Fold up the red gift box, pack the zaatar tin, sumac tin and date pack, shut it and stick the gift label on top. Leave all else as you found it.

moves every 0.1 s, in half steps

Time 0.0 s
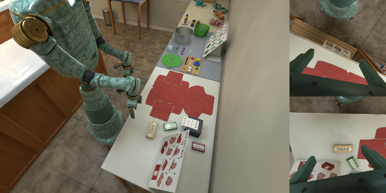C551 R487682378500600500515500599110e422642407 L470706465500600499514501599110e415651514

hold
L501498498
L506494494498502499500
L514486484497506497500e520494503
L524474474493510496500e538490507
L532464467491514495500e551484507
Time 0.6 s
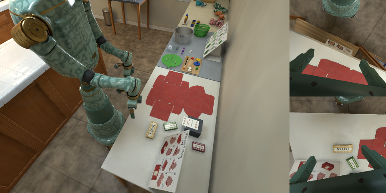C551 R487682378500600500515500599110e422642407 L472703461502600497518503598110e419650514

L541458461491518495500e563478507
L544450458491520495500e575470509
L545442460493522496500e583460511
L547438467495524496500e588448513
L548434476497524497500e594438515
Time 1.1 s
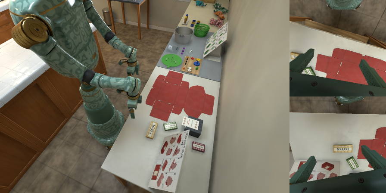C551 R487682378500600500515500599110e422642407 L484689451505599490536508593110e439641516

L548432489500520500500e595426520
L549430504504518501500e592414521
L553428518508514503500e587402523
L556424534509508503500e580392525
L558420547511500504500e571386528
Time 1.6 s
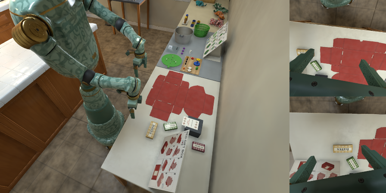C551 R487683378500600500515500599110e422642407 L497672453504600494549503587110e462618522

L560414559511494504500e560380529
R497498501 L560410565511488506500e547380529
L559406569509484505500e535380529
L553404569507480504500e521386532
L547402567504478501500e512392532
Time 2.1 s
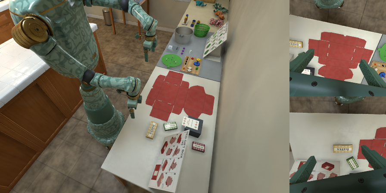C551 R487682378500600500515500599110e422642407 L512648470501600503539497592110e473588530

L542404563502476501500e505402529
L536410557499476502500e499414523
L528418548497478501500e492424523
L522430541496480501500e490438522
L517442531496484499500e490450518
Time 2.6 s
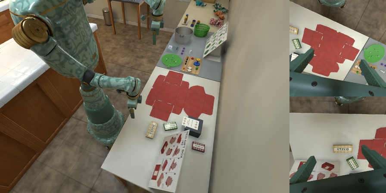C551 R487682378500600500515500599110e422642407 L521626484500600502520499598110e473566537

L511458523498488499500e492464510
L504474512498494499500e496480505
L502488505e496492505
hold
hold
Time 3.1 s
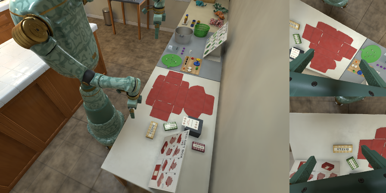C551 R487682378500600500515500599110e422642407 L523620487500600500514500599110e472561538

hold
hold
R499498496498498499500
R498498489494492500500
R496494482487486502500
R494492473480480502500e497500501
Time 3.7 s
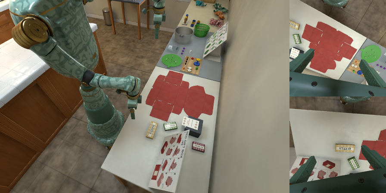C551 R486682375500600493507507599110e421643407 L523620487500600500514500599110e472561538

R494488462476476502500e497502503
R494482456471470505500e496504501
R494472449463462509500e492506497
R494464443458456513500e490504499
R493454439452452517500e488506498
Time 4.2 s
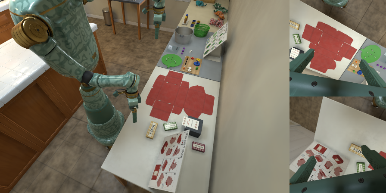C551 R485675362500593463474536589110e420644407 L523620487500600500514500599110e472561538

R493442434445450524500e486508497
R493426434439446530500e485510495
R495406435431444540500e482510492
R495382435419442553500e477512488
R495354441403444566500e471514480
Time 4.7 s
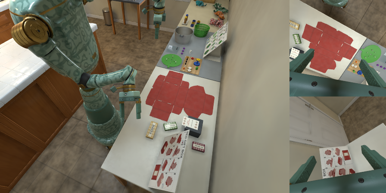C551 R484651345504554416422555531110e415646405 L523620487500600500514500599110e472561538

R503326461386446582500e462516468
R518310498370454589500e455516457
R536316550367464588500e457512452
R558334602367470580500e467506449
R579356647369472569500e483500450
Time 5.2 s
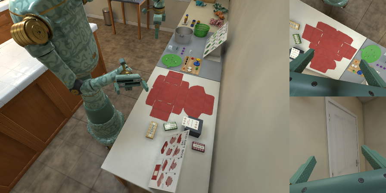C551 R493605356534458416406476475110e406649395 L523620487500600500514500599110e472561538

R590380683373474558500e502492452
R592406707378474549500e520482454
R585436721378476543500e531474453
R573474728376480536500e535470453
R556516726370484530500
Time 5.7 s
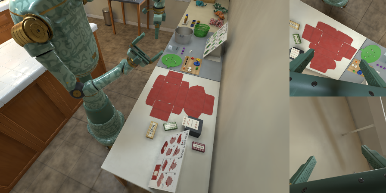C551 R514588411569427497429432518110e411645385 L523620487500600500514500599110e472561538

R540558710367488524500
R527598687362490521500
R516634651361492516500
R508664608360496509500
R503682560361496505500
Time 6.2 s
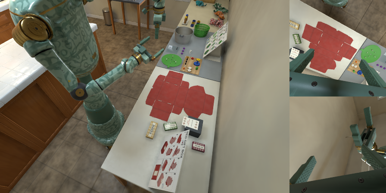C551 R520620452575481563434487574110e419636375 L523620487500600500514500599110e472561538

R501686511365496507500e531450453
R505674468375496514500e535446459
R511644443399498529500
R515598437438508553500e561424483
R515554448472522569500e570414494
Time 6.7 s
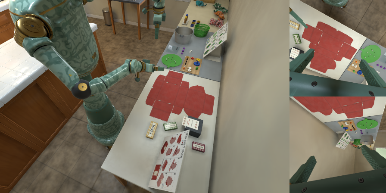C551 R523656442568554550429529564110e430622367 L523620487500600500514500599110e472561538

R509518461493532571500e568412504
R500498464498536567500e561412508
R493484459496538562500e551414511 L497498501
R488474454493540557500e543414510
R486462453493542551500e535414510
